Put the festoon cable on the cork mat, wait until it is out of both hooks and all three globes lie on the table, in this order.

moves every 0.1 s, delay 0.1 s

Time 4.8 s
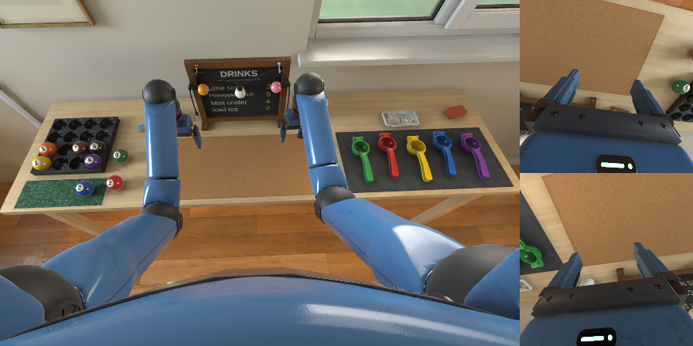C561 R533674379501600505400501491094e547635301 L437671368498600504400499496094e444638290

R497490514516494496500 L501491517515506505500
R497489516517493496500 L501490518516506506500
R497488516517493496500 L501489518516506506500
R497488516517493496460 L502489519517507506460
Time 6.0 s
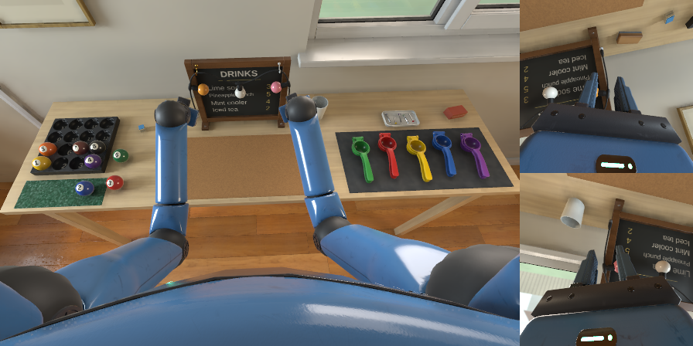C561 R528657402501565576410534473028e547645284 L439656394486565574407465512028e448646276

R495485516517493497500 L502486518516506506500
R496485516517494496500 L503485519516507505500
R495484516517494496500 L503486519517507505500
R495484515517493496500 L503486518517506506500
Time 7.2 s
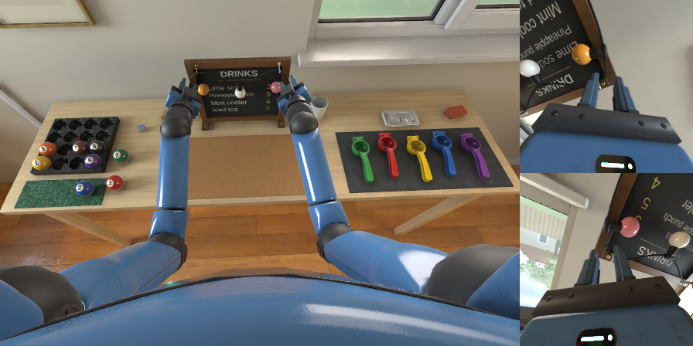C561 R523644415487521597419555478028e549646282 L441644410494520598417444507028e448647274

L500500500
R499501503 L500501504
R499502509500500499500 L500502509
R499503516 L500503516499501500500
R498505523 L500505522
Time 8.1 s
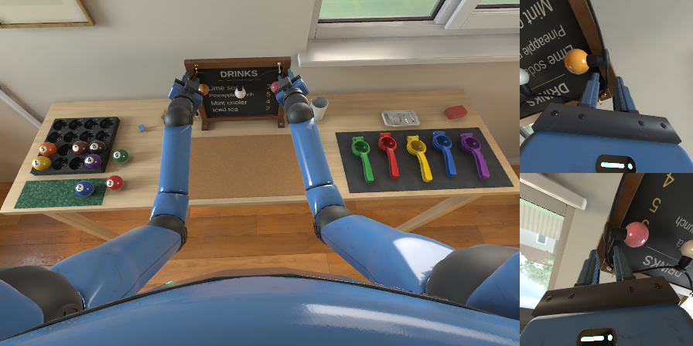C562 R522647427488521597420555478028e547640293 L441647422495521598417445508028e447641285

R500500502 L500499502
hold
hold
R500500500500500500472 L500500500500500500472
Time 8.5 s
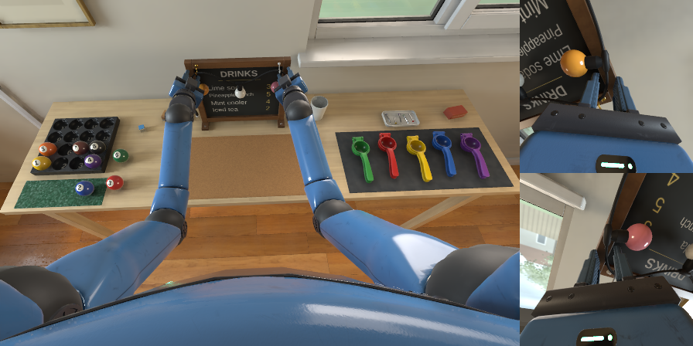C561 R522647429488521597420555478028e547640294 L441647424495521598417444508028e447641287

hold
hold
hold
hold
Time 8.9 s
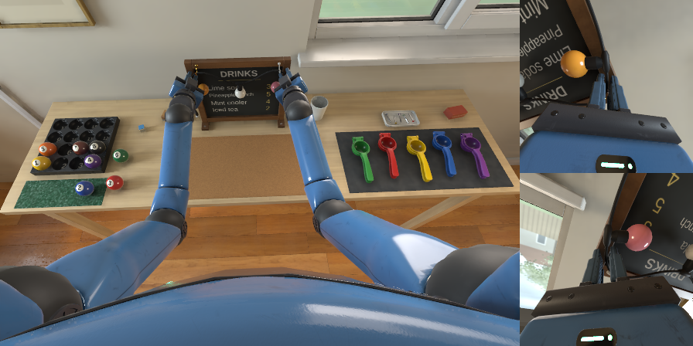C561 R522647429488521597420555478005e547640294 L441647424495521598417445508004e447641287

hold
hold
hold
hold
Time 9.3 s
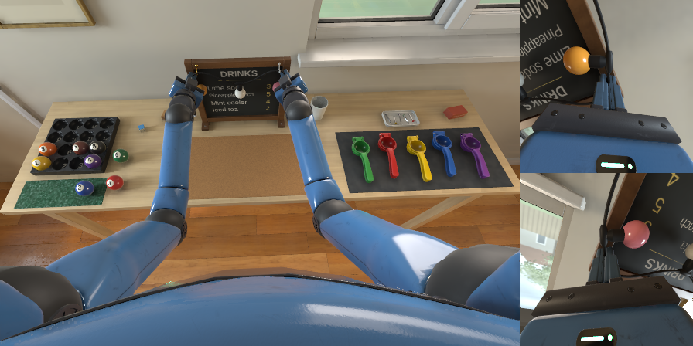C561 R522647429488521597420555478004e547640294 L441647424495521598417444508004e447641287

hold
hold
R500496499 L499496500
R501492499 L497492499501499499500
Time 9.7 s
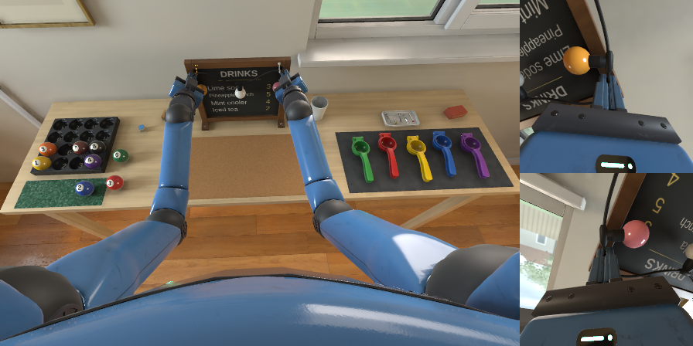C561 R522646429488521597420555478004e547640294 L441646424495521598417444508004e447641287

R503487499 L496486498
R504482498 L497483497500500500500
R502481491 L499482492
R501484484 L500484485
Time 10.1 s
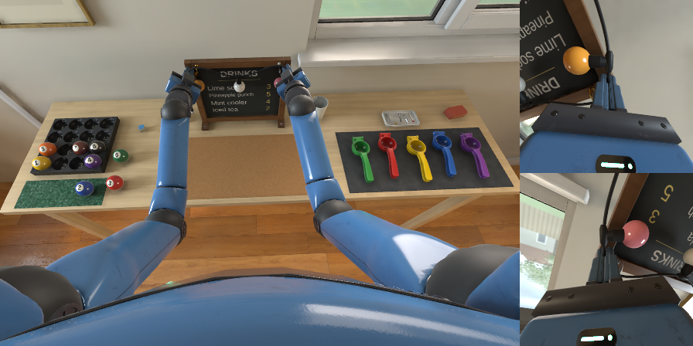C561 R523640428488521597420556478004e547640294 L440641423495521598417445507004e447641287

R500489478500500501500 L502489478
R499494475 L503494475
R499497480500500500500 L502497479
R500499487 L501498487
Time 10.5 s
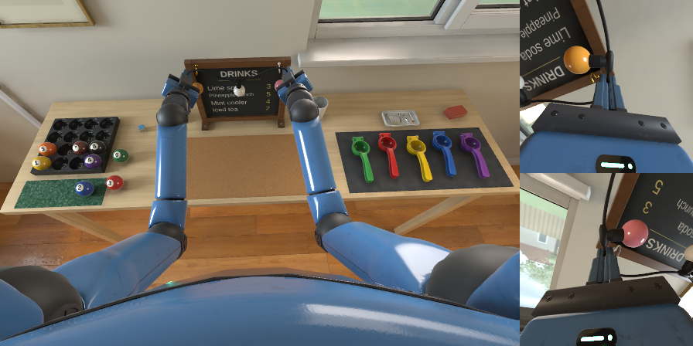C561 R523637419487521597419555478004e548644287 L440637414495521598417445507004e447644280

L501500495
R500501500
hold
hold
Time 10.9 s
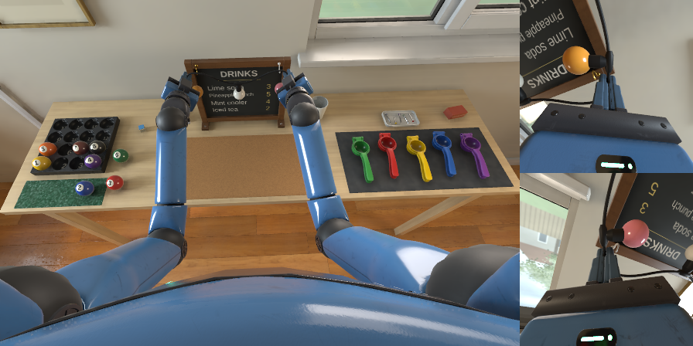C562 R523637416487521597419555478004e548645284 L441637411495521598417445507004e447646277

hold
hold
R500498498 L500499498
hold
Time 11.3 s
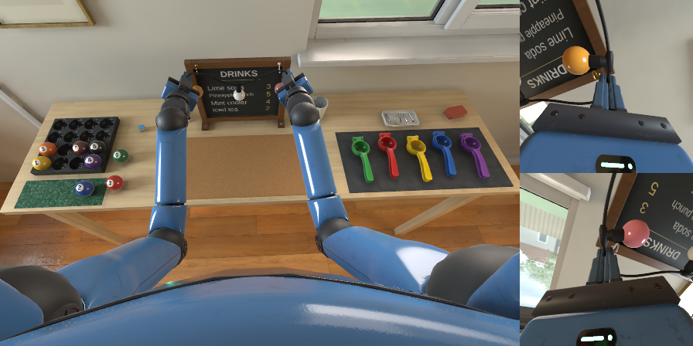C561 R523636416487521597419555478004e548645284 L441636411495521598417445507004e448646277

hold
hold
hold
hold
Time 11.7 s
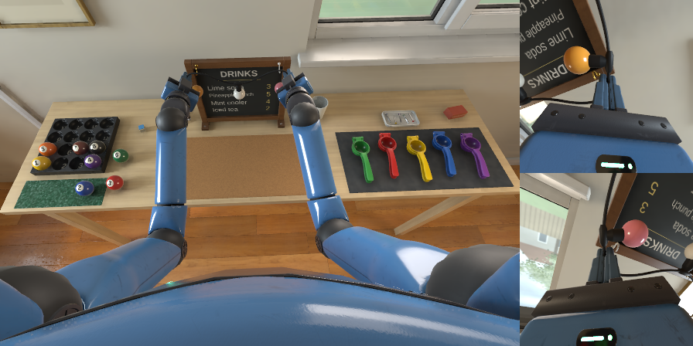C561 R523636416487521597419555478004e548645284 L441637411495521598417445507004e447646277

hold
hold
hold
hold
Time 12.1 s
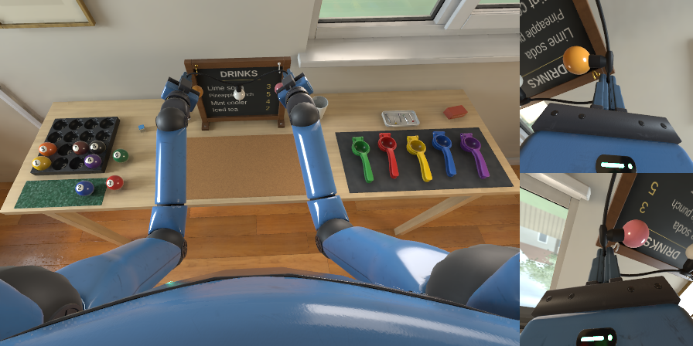C561 R523636416487521597419555478004e548645284 L441637411495521598417445507004e447646277

R501500495 L500499495
R501500489499500500500 L500499489499500500500
R501500479498500499500 L501500480498500500500
R501501470497500499500 L501501470497501501500
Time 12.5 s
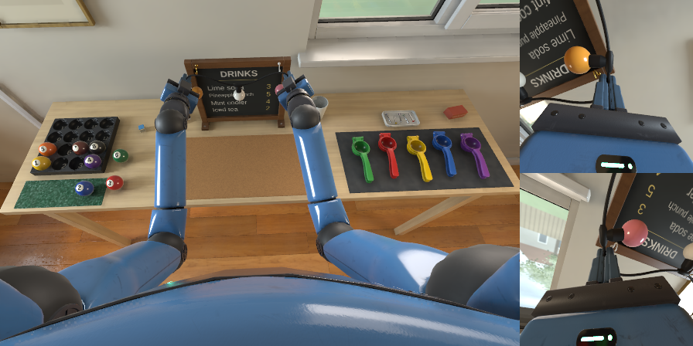C562 R523637411488523597420555477004e549646280 L441637406495522597417445508004e448647272

R502504461495500499500 L502504461495501501500
R502507455494499499500 L502507455494501500500
R502512452493499499500 L503513452493501501500
R502519453491499499500 L502519452491501501500
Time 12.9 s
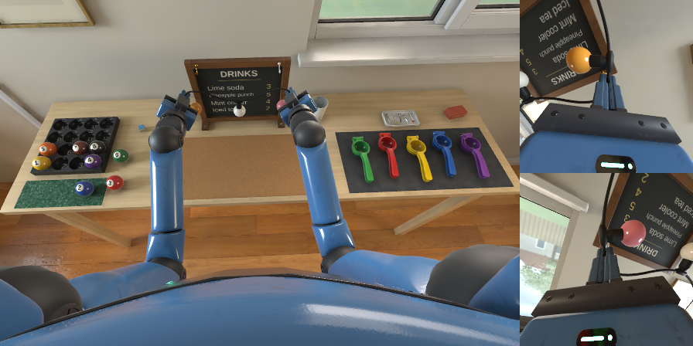C561 R525640392487532594421554471004e552651265 L442640387496531595418445515004e448651257

R502527457489499498500 L502526456489502501500
R502534461488499498500 L502534462487502501500
R501540469486499498500 L501541470486502502500
R501544479484499497500 L501544479484503502500
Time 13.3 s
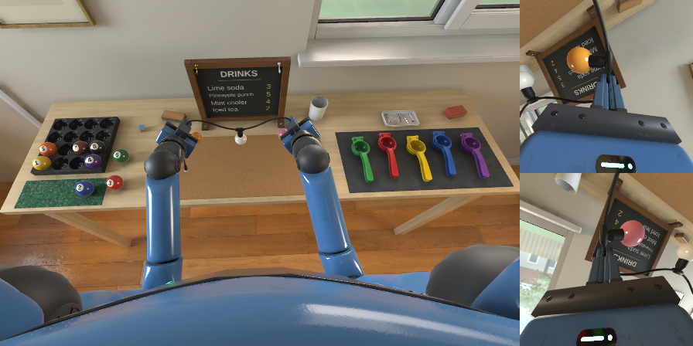C561 R526655375487549586423550460004e556652253 L443655370498548588419447527004e449652244

R501545491483498497500 L501544491483503502500
R500544503483498497500 L500543504483502502500
R499540516483499497500 L499540516482502502500
R499537525483499497500 L499538524482503502500
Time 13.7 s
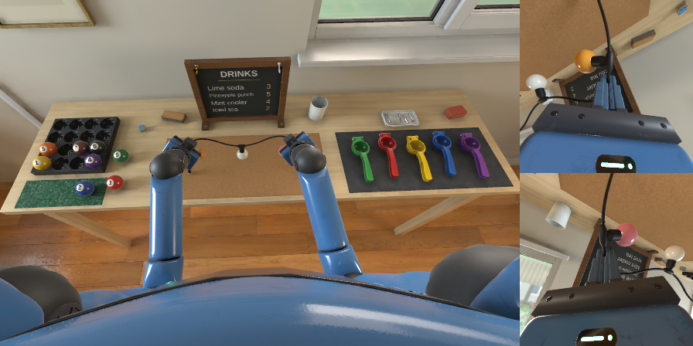C561 R526672375488567573426544448004e555652256 L444672370499567574422453541004e449652247

R499536528483498497500 L499536528483503502500
R499535527483498497500 L499535528483503502500
R499532525483499497500 L499532525483503502500
R500531523483499497500 L499530523483502502500
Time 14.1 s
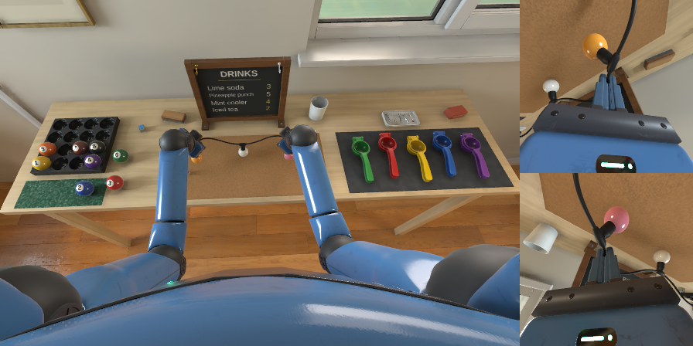C561 R525690388491586550430530435004e549646281 L443690382500586551425466558004e447647273

R500530520484499498500 L499530520484502502500
R499529518485499498500 L499529518485503502500
R499527514487499498500 L499528514487502502500
R500525509490499498500 L499525509489501501500
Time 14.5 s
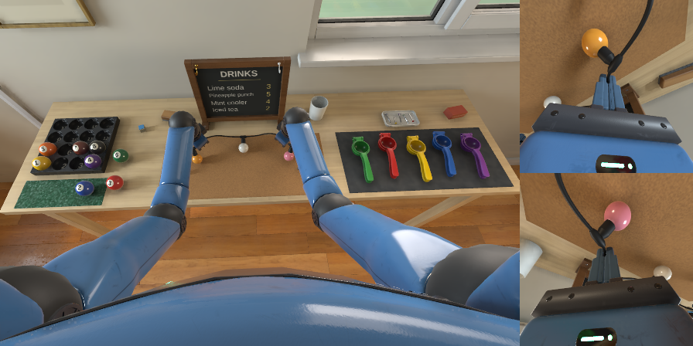C561 R525701396494595531432519429004e546638297 L442701390500595532428478566004e447639290

R500520504493499499500 L500520504492501501500
R500514501495499499500 L500513501496501501500
R500509500 L501508500498501500500
R500504499499500500500 L500504500
